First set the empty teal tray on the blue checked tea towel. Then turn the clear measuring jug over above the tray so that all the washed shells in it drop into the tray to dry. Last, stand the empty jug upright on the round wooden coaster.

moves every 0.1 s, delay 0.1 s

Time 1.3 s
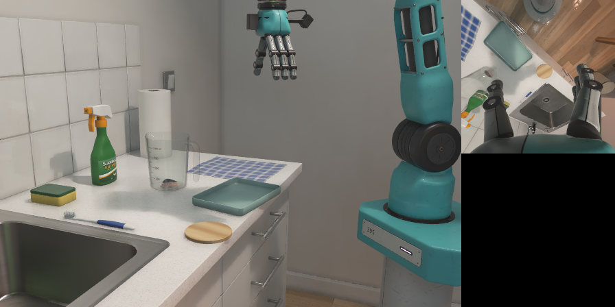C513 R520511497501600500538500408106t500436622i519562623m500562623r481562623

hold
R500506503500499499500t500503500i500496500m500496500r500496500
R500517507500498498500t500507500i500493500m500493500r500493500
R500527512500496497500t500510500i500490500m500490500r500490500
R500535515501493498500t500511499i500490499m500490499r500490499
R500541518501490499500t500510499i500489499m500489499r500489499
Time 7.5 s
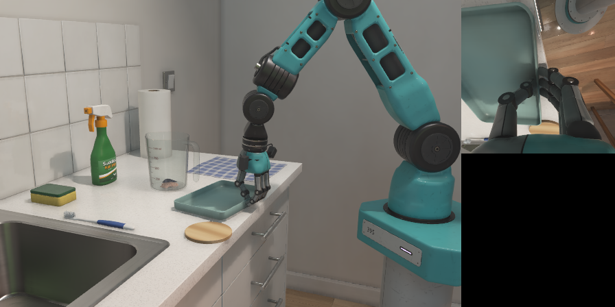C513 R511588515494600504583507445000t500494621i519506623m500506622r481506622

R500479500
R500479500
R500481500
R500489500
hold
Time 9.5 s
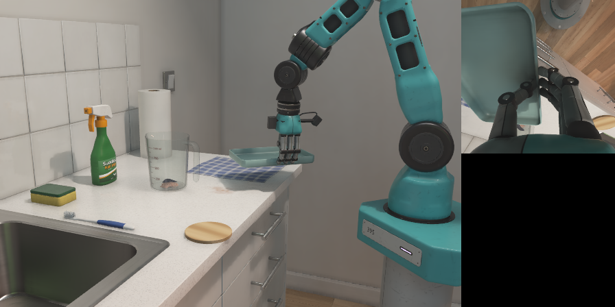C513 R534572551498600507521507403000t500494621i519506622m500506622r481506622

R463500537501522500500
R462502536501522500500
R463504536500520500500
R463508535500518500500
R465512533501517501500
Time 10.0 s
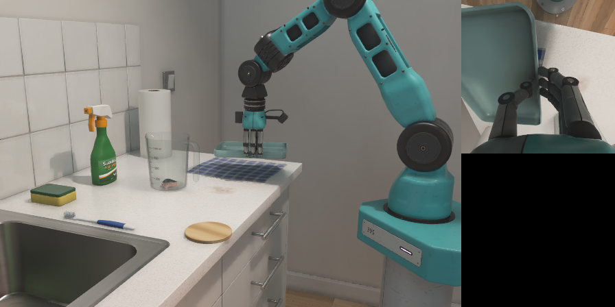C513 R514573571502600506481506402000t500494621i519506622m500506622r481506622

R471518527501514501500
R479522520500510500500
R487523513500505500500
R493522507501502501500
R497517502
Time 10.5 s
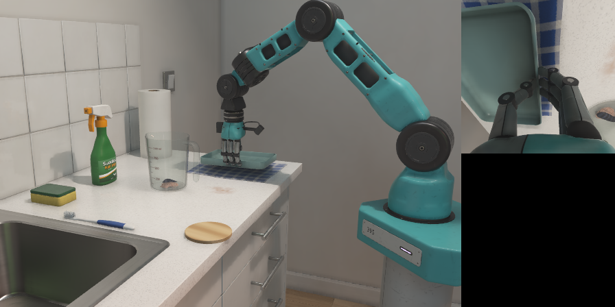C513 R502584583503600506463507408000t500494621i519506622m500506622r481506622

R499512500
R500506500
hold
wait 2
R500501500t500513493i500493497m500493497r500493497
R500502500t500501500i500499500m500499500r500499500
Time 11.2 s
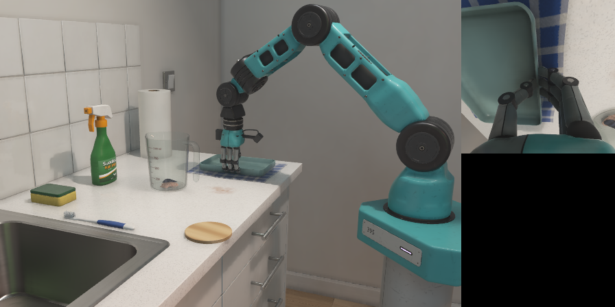C513 R501588583502600507462507408000t500494621i519506622m500506622r481506622

Rt500499500i500501500m500501500r500501500
hold
Rt500500499i500501499m500501499r500501499
Rt500500499i500501500m500501500r500501500
Rt500496499i500505500m500505500r500505500
Rt500492499i500507500m500507500r500507500
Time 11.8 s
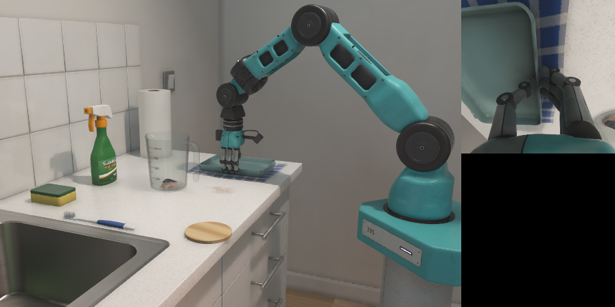C513 R501589583502600507462507408002t500491621i519508623m500508623r481508623

R500494500t500493500i500506500m500506500r500506500
R500487500
R500478499t500498501
R499471496501502500500
R495470485507509504500
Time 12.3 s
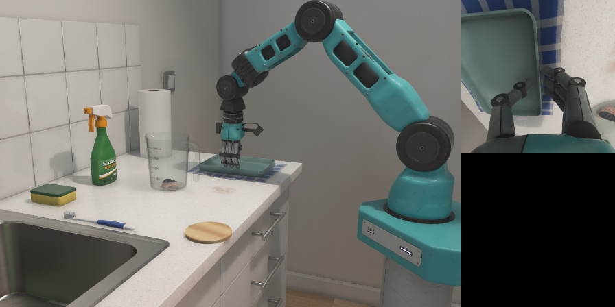C513 R502582583502600507462507408015t500484621i519514623m500514623r481514623

R492475473513516509500
R491482467517519513500
R491489467520519516500
R491493466521517520500
R492494466520513522500
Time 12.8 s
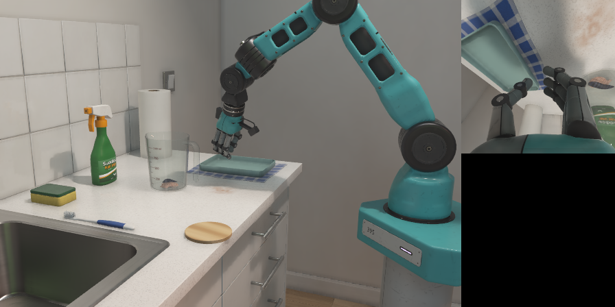C513 R497571569487592537433520428016t500484622i519514623m500514623r481514623

R492495466518508524500
R491496466515504525500
R490497469511499522500
R489499472508496519500
R488503482505497514500
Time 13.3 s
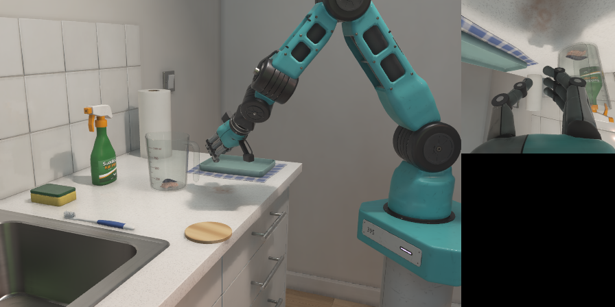C513 R491568551456565562421506439016t500484622i519514623m500514623r481514623

R489506491502498508500
R493504497
R498501500501499501500
hold
R500500500500500500500
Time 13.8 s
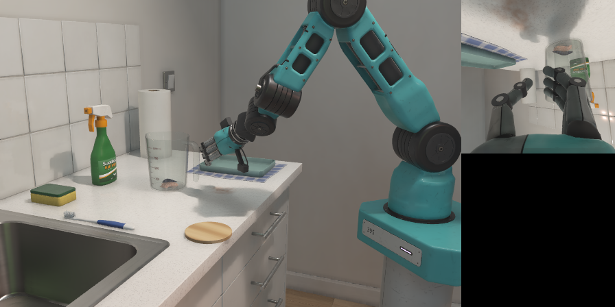C513 R487570548448557563423500436016t500484622i519514623m500514623r481514623

R499501502
R494507508
R489513512
R486513505
R485509492
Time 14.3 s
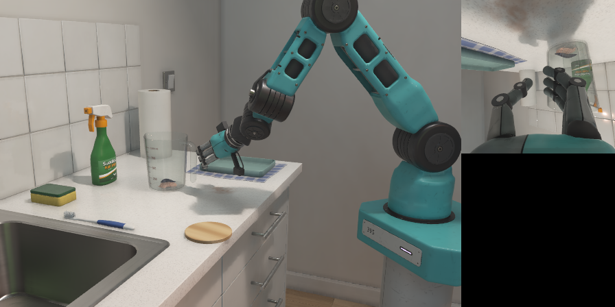C513 R484573551448557563423500436016t500484622i519514623m500514623r481514623

R486505481
R487502476
R486500475
R484500475
R481501478
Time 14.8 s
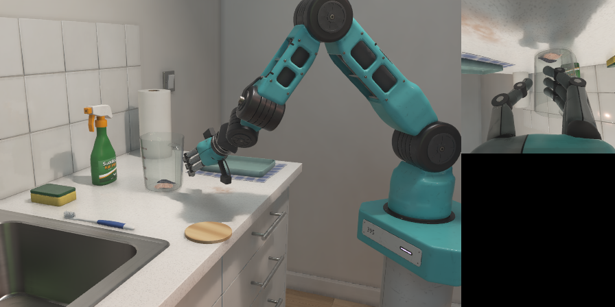C513 R475575540448557563423500436016t500484622i519514623m500514623r481514623

R479500480
R477500482
R475500485
R473500487
R473500490
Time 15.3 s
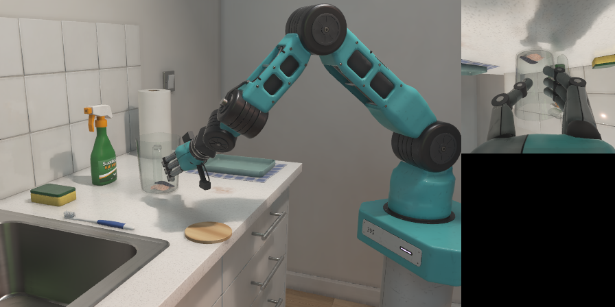C513 R463575530448557563423500436016t500484622i519514623m500514623r481514623

R473500493
R475500496
R481499497
R489498495
R497495489
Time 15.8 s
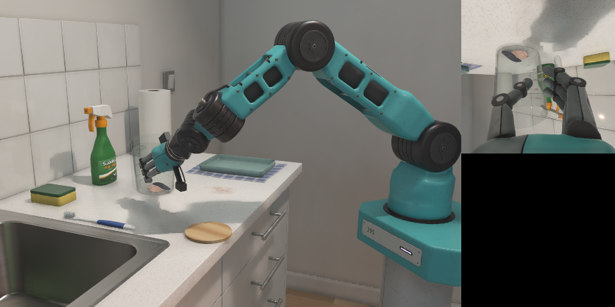C513 R450575527448558563423500437016t500484622i519514623m500514623r481514623

R505491484
R516488488501497497500
R525487496501492492500
R529488507500484488500
R530491514499478486500
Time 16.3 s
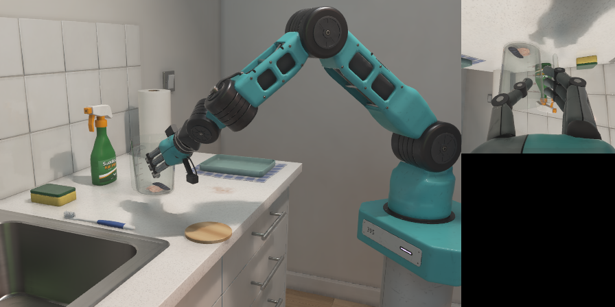C513 R458569522447561559429506430016t500484622i519514623m500514623r481514623

R530492517497473488500
R529492519495471492500
R528492524494472499500
R526491529493473506500
R518490533494478513500
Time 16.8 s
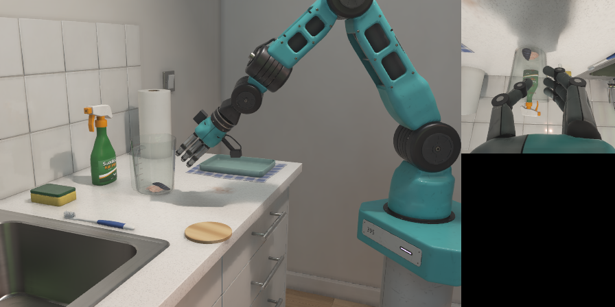C513 R473566532434571524474508404016t500484622i519514623m500514623r481514623

R509489537496484518500
R498491537498490519500
R490494534499494517500
R485500523500497512500
R484504513501498508500
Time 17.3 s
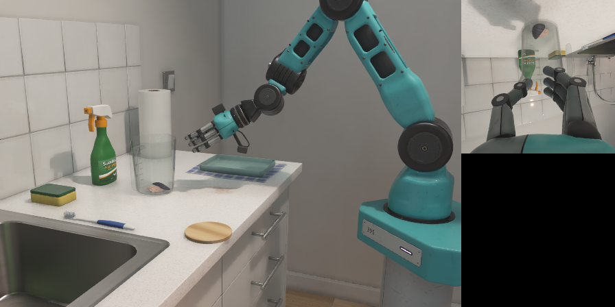C513 R474561550412548504495500400016t500484622i519514623m500514623r481514623

R490504504
hold
R500501500
R500501500
Rt500499501i500501501m500501501r500501501
